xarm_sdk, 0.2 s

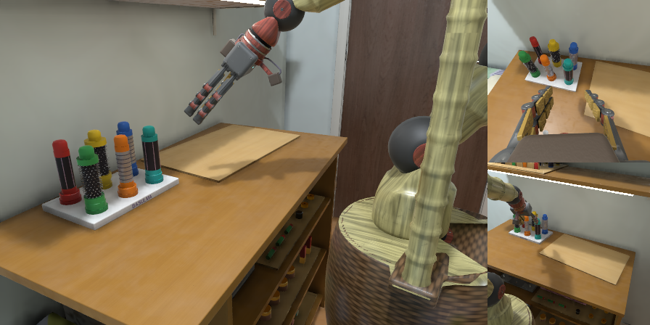R 469 193 214, 61 26 -75, 39 -92 0, 70. Camera -102 790 390, 57 -74 -36, -80 -60 -1
arm.set_servo_cartesian([469.1, 192.6, 214.2, -179.9, -41.8, 23.0])
arm.set_gripper_position(453)

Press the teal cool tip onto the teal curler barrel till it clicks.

arm.set_servo_cartesian([468.4, 192.2, 204.4, -179.9, -41.5, 23.0])
